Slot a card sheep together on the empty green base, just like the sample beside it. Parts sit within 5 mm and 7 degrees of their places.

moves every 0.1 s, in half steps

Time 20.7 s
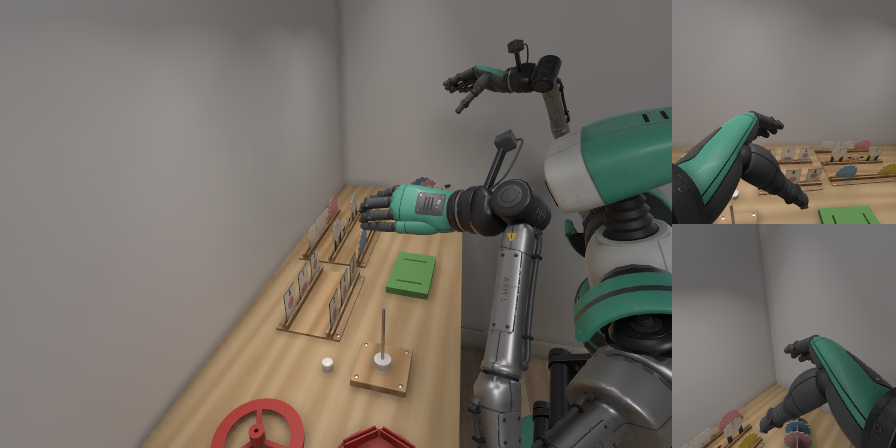C527 R576541510423559523494458590096t515488623i521606624m504606625r487607622l472604602e664587507 L525571395486564575595530492096t515512623i521394624m504394625r487393622l472396602e539610300

hold
R502492498 L502492498
R506478497e490490501 L504478498e504484502
R508460495502500502500e488476499 L506460497502500502500e512470501
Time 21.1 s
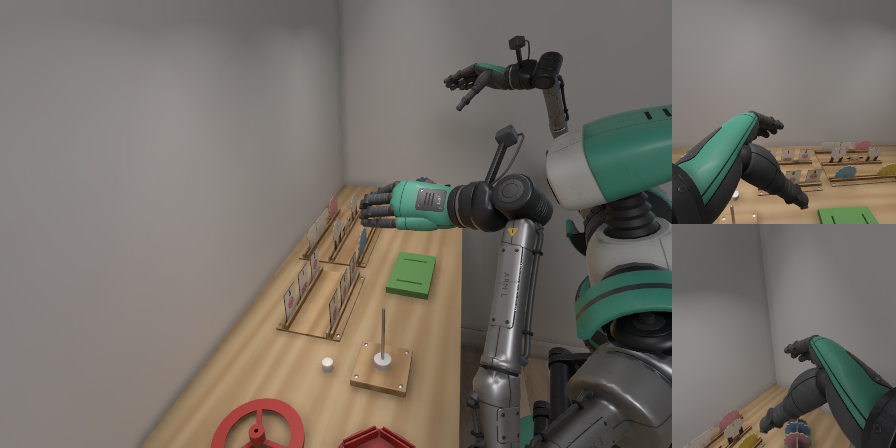C527 R577539510423560523494458590096t515488623i521606624m504606625r487607622l472604602e662587507 L525570394487565575595530492096t515512623i521394624m504394625r487393622l472396602e538609300

R508444497e486464497 L508444497e516458501
R506440497e476460496 L506442497e511452507
R500450500e484462495 L500452500e514456503
R496460502e493464493 L496460502e516460499
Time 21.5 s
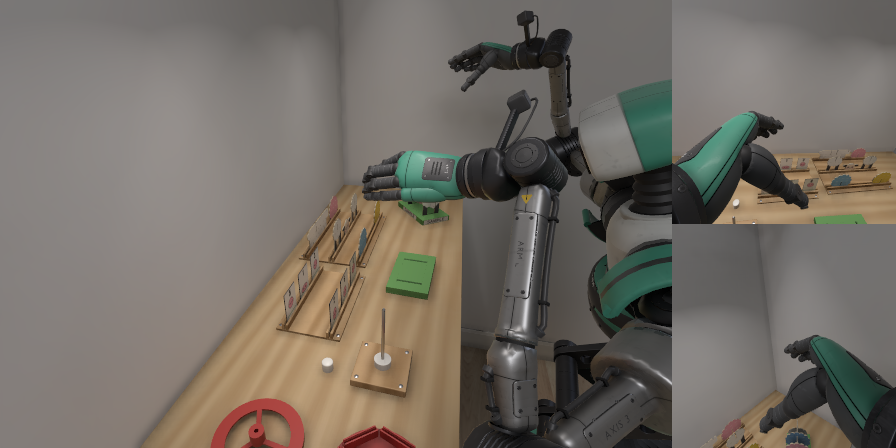C527 R578527509422559523494457590096t515488623i521606624m504606625r487607622l472604602e659579506 L526557394486564576595531492096t515512623i521394624m504394625r487393622l472396602e541600301

R498462500e499464494 L498460502e518462498
R500458500e499464492 L500458500e518460498
R498458500e495464492 L500458500e518460500
R496460502e489466491 L498460502e516460501
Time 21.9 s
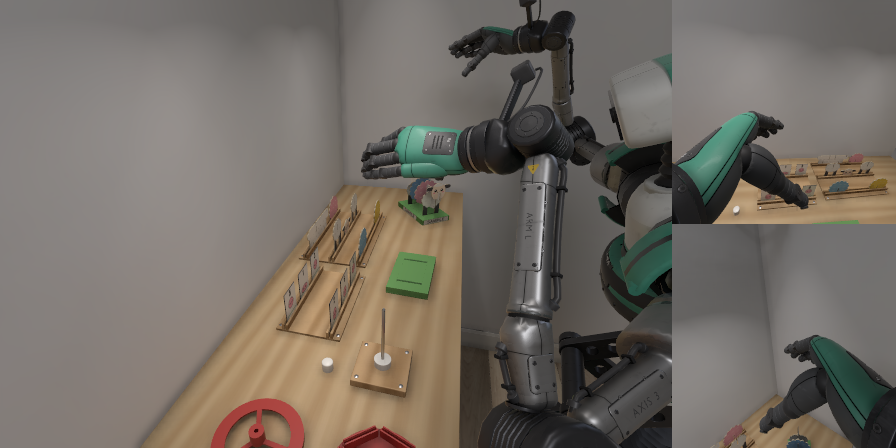C527 R578519509422558523494457590096t515488623i521606624m504606625r487607622l472604602e658571505 L526549394486564576595531492096t515512623i521394624m504394625r487393622l472396602e545591301

R494466503e485474491 L496466502e516466503
R494474503498500498500e487480491 L496476502498500498500e518474502
R494488503e485492491 L496488502e516484501
R496498502e484504495 L498498502e508498503
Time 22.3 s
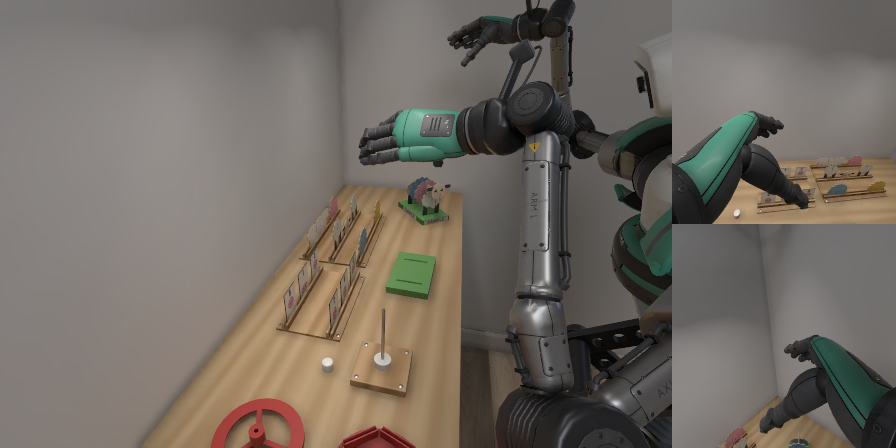C527 R577513510423559522494458591096t515488623i521606624m504606625r487607622l472604602e655566503 L525544394487564575595530491096t515512623i521394624m504394625r487393622l472396602e548586301

Re488512499
R498500502
hold
hold
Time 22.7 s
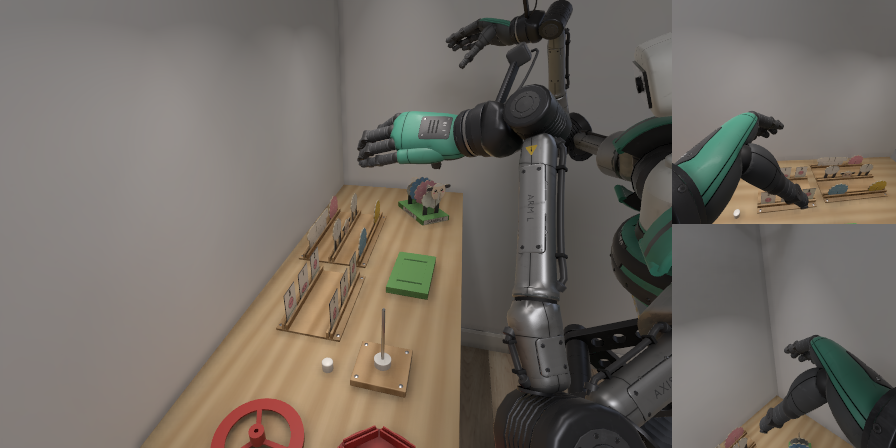C527 R576514510423559522494458591096t515488623i521606624m504606625r487607622l472604602e654568503 L525544395487564575595530491096t515512623i521394624m504394625r487393622l472396602e548586301

L502496498
Ri501500500r500492501l500499501
Ri502500500m501500500r500462496l502480507
Rm502500500r502438471l505448498
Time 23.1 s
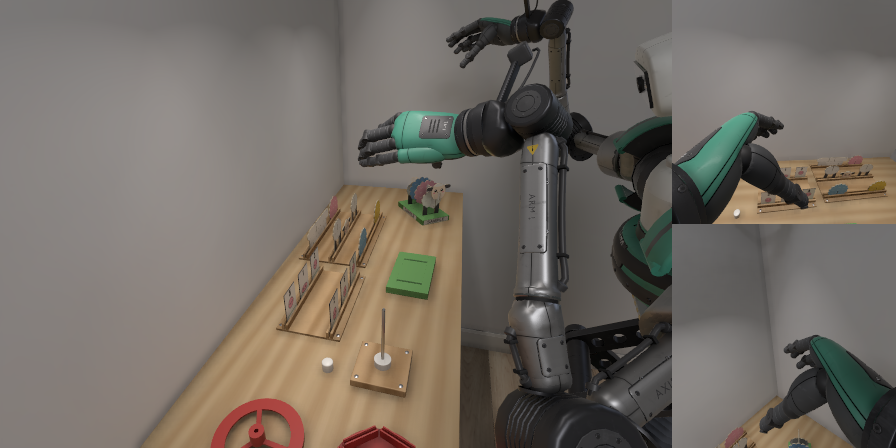C527 R576514510423559522494458591096t515488623i523605624m505606625r487578620l473590608e654568503 L525544395487564575595530491096t515512623i521394624m504394625r487393622l472396602e548586301

Ri502500500m502500500r502449450l507439471
Rr503477452l505461452
Rl502488465
Rr500500492l500501484
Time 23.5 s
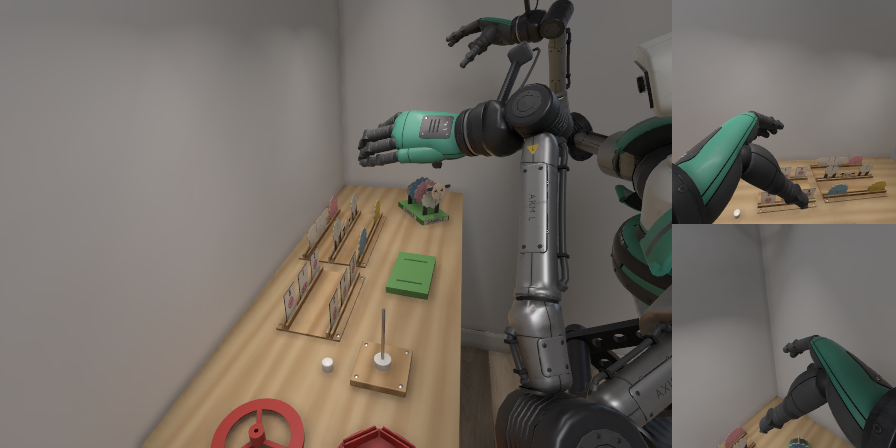C527 R576514510423559522494458591096t515488623i524605624m506606625r490540567l479538564e654568503 L525544394487564575595530492096t515512623i521394624m504394625r487393622l472396602e548586301

Rr500500498l501500497
R493508493500500496500t500505501i500491501m500494500l500501497 L497500492502500498500
R481522482503498490500t500511501i500486501m500489500 L492502477507500493500
R465540469506494482500t500511501i500487500m500488500 L485504461509498489500
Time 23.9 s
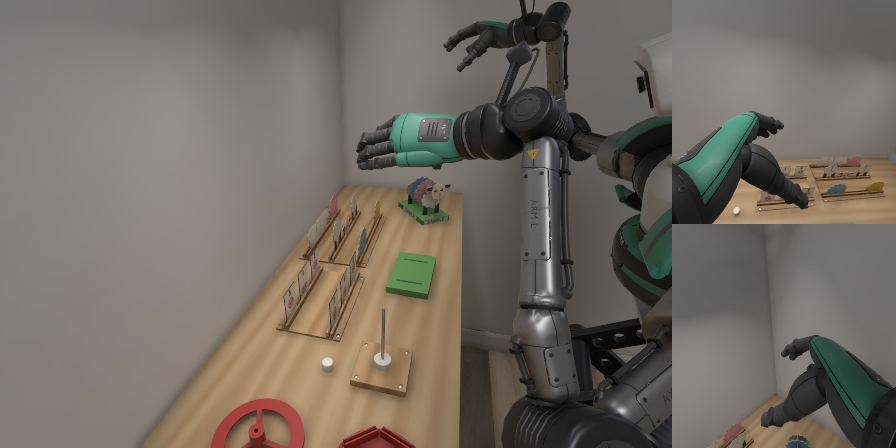C527 R575516509424562523492458590089t515494624i524596626m506600625r490540566l478539560e653568502 L524544393488563577596528492096t515512623i521394624m504394625r487393622l472396602e550587300

R451554458508490475500t500512500i500489500m500488500 L482508448511498485500
R444564453509488469500t500512500i500488500m500488500 L479514440513498485500
R442566453509488467500t500512500i500488500m500488500 L476520434514496483500
R442566453509488465500t500512500i500488500m500488500 L476524432512494483500
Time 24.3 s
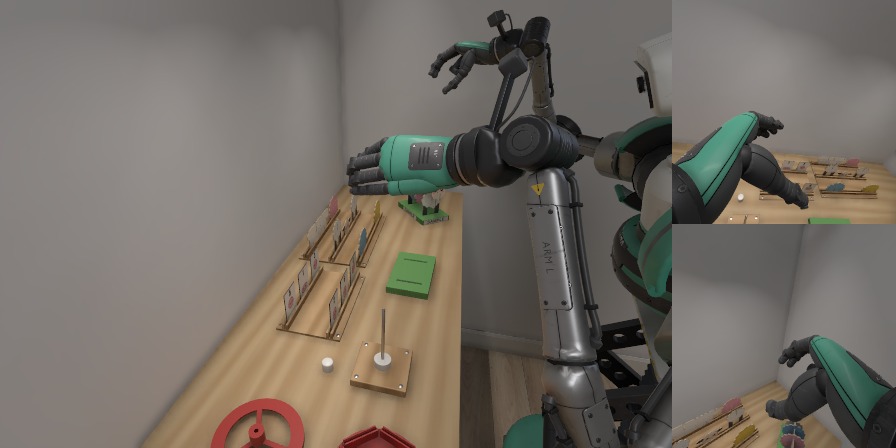C527 R563531498439576521474455586055t515511624i524578625m506582625r490540566l478539560e646569501 L520547379493556583599516497096t515512623i521394624m504394625r487393622l472396602e557594292

R442568453509488465500t500511500i500488500m500488500 L478528430512494483500
R440568451509488467500t500510500i500488500m500488500 L482530430509494485500
R440568451507488466500t500510500i500494500m500488500e453498484 L484532430509492487500
R440568451509488467500t500510500i500495500m500495500 L486534431507492489500
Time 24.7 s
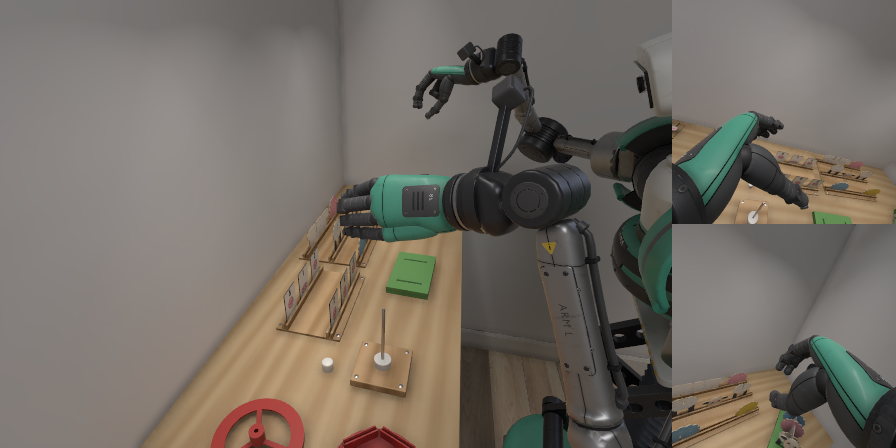C527 R551546488458588522456459580028t515524624i524566626m506567626r490540566l478539560e636569498 L516553365495550586600506503096t515512623i521394624m504394625r487393622l472396602e566605291

R442568453509488467500t500503500i500498500m500496500 L488536433507490489500
R442570451509488467500t500504500 L492538433505490486500
R440570451509486465500t500503499i499498499m500497499 L496538433505490488500
R440570451509486465500t500508498i499496499m500496498r500500497l501500498 L498538434505490488500
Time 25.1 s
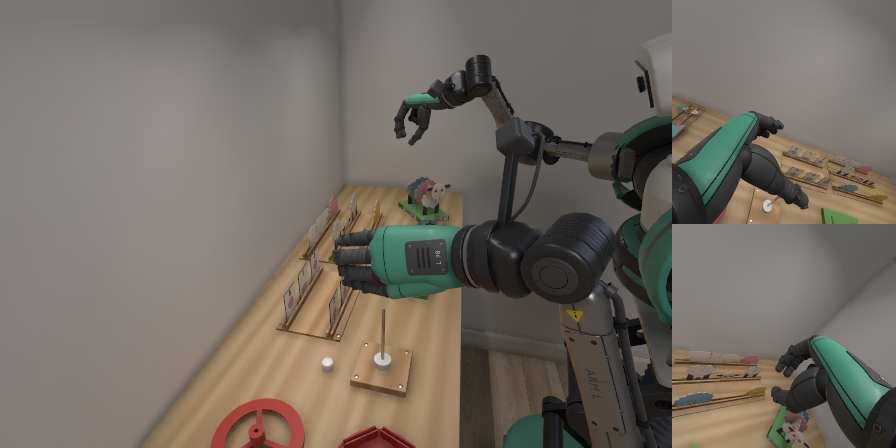C527 R540561478479594525439467572019t515529624i523563625m506564625r490540566l478539560e624570492 L514561351493547588600498510096t515512623i521394624m504394625r487393622l472396602e575614293

R440570451509488467500t500501500i500499500m500499500r500499500l501500500 L500538434505490490500e535534515
R440570451509488469500t500503500i500499500m500499500r500500499l500500499 L504538434503490490500
R440570451509488467500t500498501i500502501m500502501r500500501l500500501 L508540434503490490500
R442570451509488467500r500500501 L510538435501488490500
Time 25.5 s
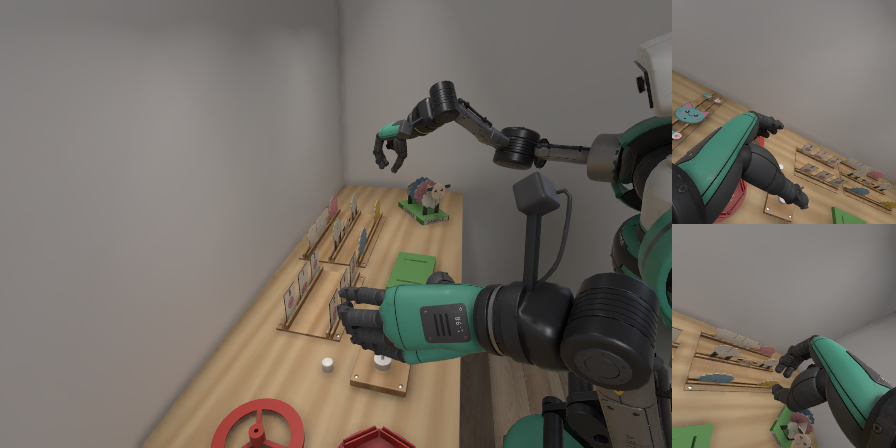C527 R528576468500595531427479565017t515531624i523563625m506564625r490540565l479539559e612570483 L515569337489545589598490517096t515512623i521394624m504394625r487393622l472396602e583621295

R442572451509488467500e447494443 L512538433501488490500
R442572451509488469500 L515536437501490490500
R440570451509488469500t500499500 L517532441501490492500
R444568451507488468500 L517528447501490492500
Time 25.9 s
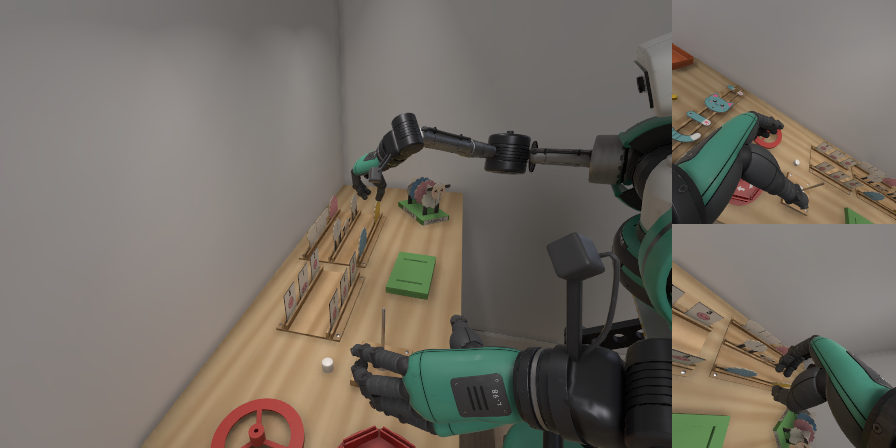C527 R518589459518591537419492559019t515530624i523564626m506564625r490540566l479539560e600569469 L517575326485545588596485524096t515512623i521394624m504394625r487393622l472396602e590625296

R450562455506488472500 L516524455499492494500e539502485
R459552464506490480500 L515520463499494494500e542498480
R470538473503494488500e478488448 L515514469498494496500e531500487
R481524484501498494500e487486469 L510510479
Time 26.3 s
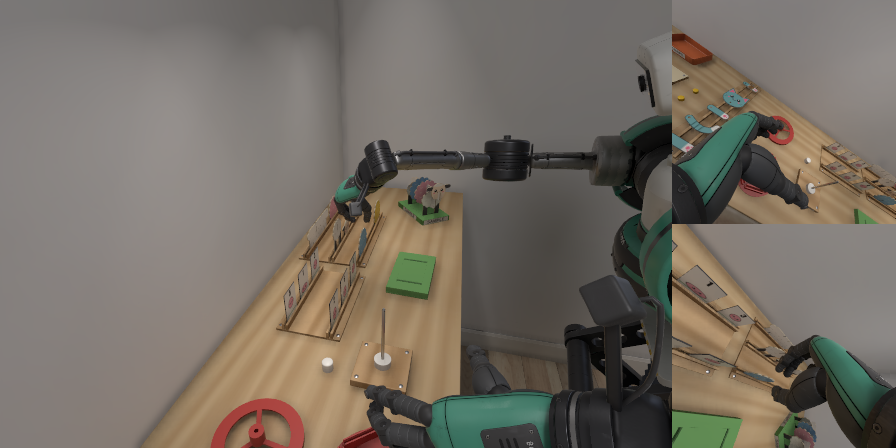C527 R509601451531585542415504553020t515529624i523564626m506564625r490540566l479539560e593568454 L520580317482546587594481530096t515512623i521394624m504394625r487393622l472396602e597625294

L505504490
hold
R500498500500498502500
R500498500
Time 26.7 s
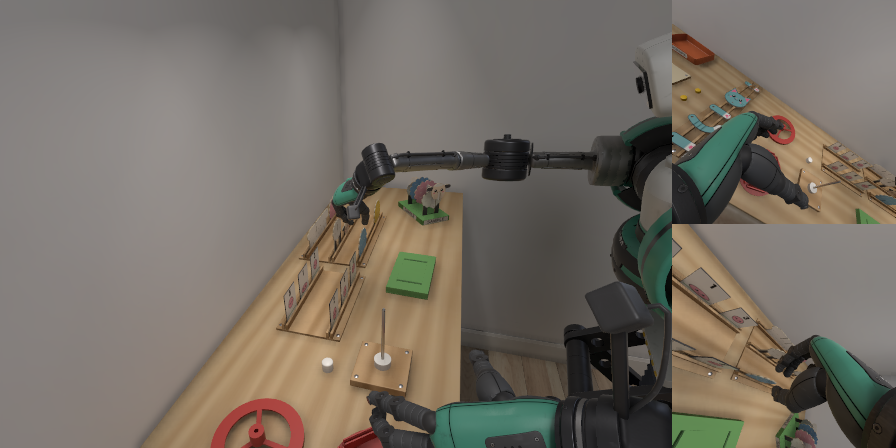C527 R509602451531585542415504553020t515529624i523564626m506564625r490540566l479539560e592567453 L521580316482546587594481530096t515512623i521394624m504394625r487393622l472396602e598626294

L500500500500498500500
hold
hold
B501497502
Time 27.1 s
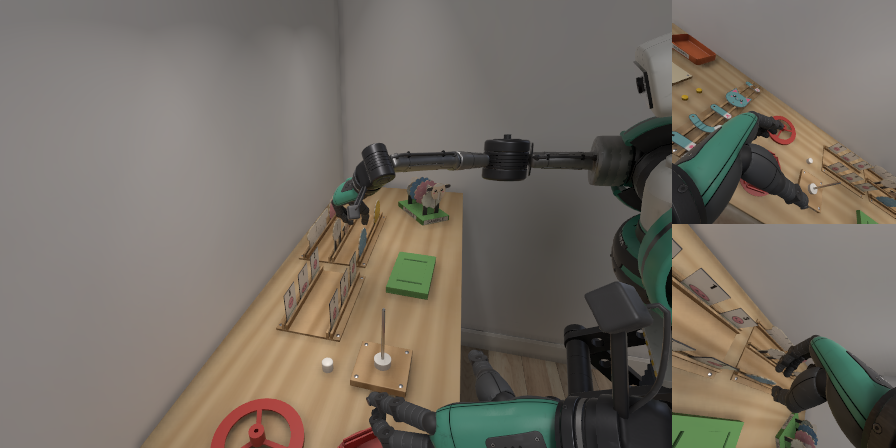C527 R508602451530585542415504552020t515529624i523564626m506564625r490540566l479539560e592567453 L521580316481546587593481530096t515512623i521394624m504394625r487393622l472396602e598626294

B504489506
B509476513
B514464520
B519453526
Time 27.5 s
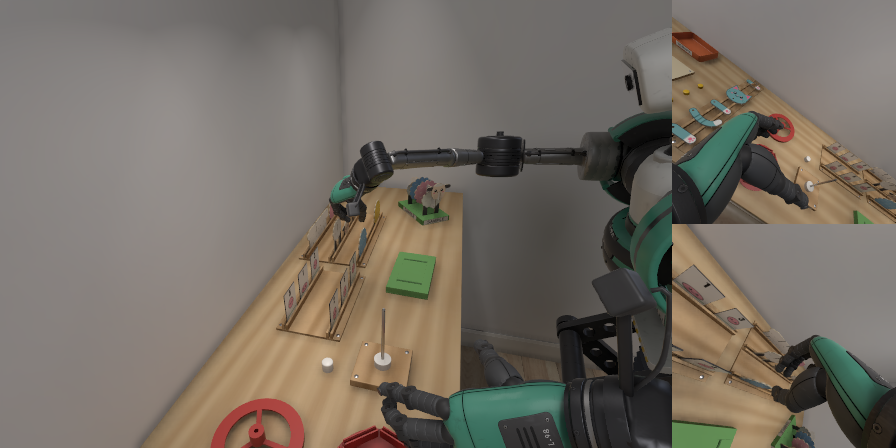C527 R506601456528585544413504549020t515529624i523564626m506564625r490540566l479539560e591567460 L524581321478546586592481534096t515512623i521394624m504394625r487393622l472396602e602626301

B522446531
B524441534
B525440535
B524440534
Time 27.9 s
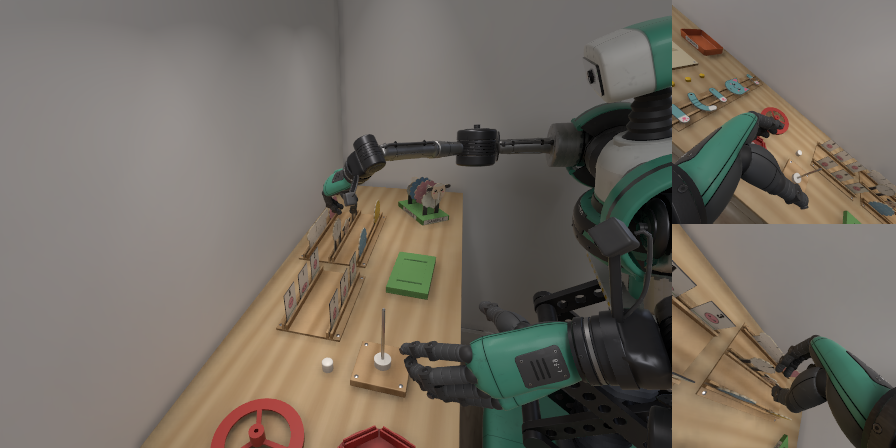C527 R501602468524586546408504540020t515529624i523564626m506564625r490540566l479539560e585567479 L532580336469546583588481543096t515512623i521394624m504394625r487393622l472396602e610626322

R500500500 B523444532
B520450529
B517459524
B512470518
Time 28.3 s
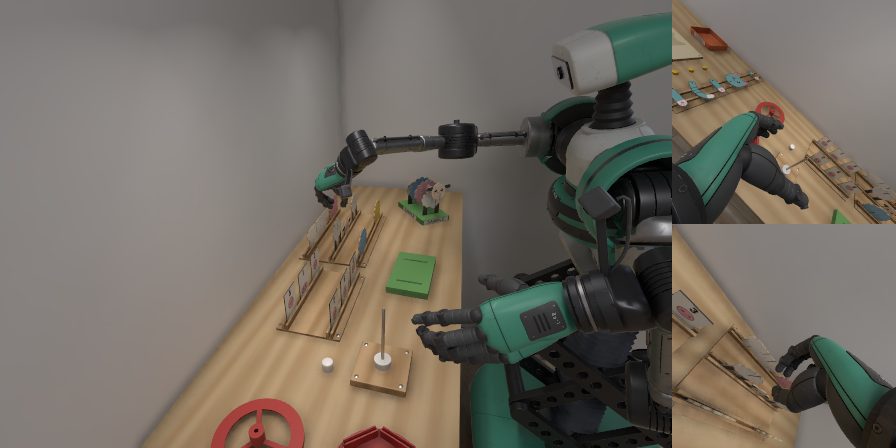C527 R495602478520586547406504533020t515529624i523564626m506564625r490540566l479539560e578567496 L537580349463546580584481550096t515512623i521394624m504394625r487393622l472396602e616626342

B507482510
hold
hold
hold
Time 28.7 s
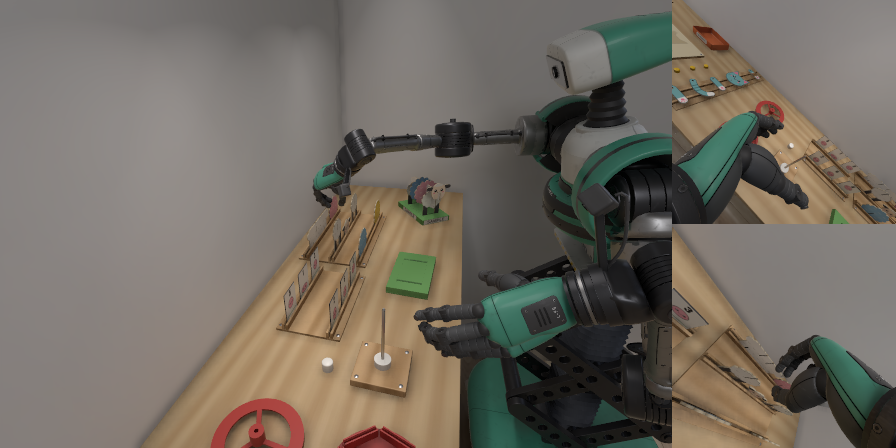C527 R495602478520586548405504532020t515529624i523564626m506564625r490540566l479539560e576567499 L537580350462546580584481551096t515512623i521394624m504394625r487393622l472396602e617626346

hold
hold
R505514510e503502516
R509530515e504504528
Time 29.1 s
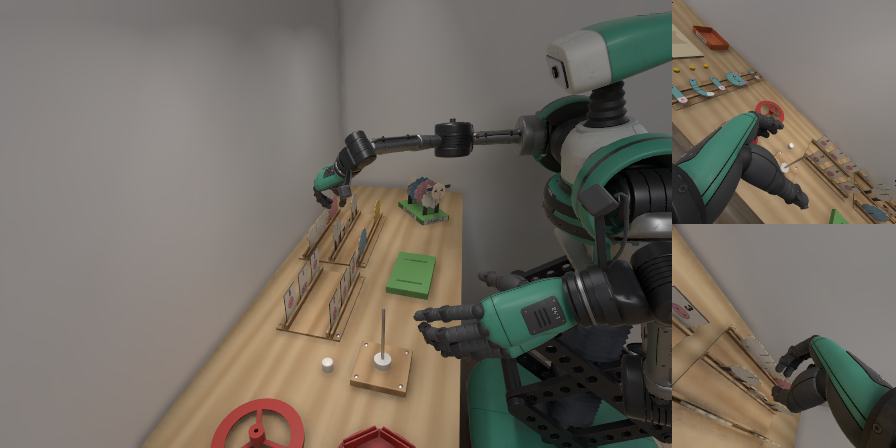C527 R495603479520586548405504532020t515529624i523564626m506564625r490540566l479539560e576567500 L537580350462546580584481551096t515512623i521394624m504394625r487393622l472396602e617626346

R507544513e504512524
R503548506
R500554502
R500554500
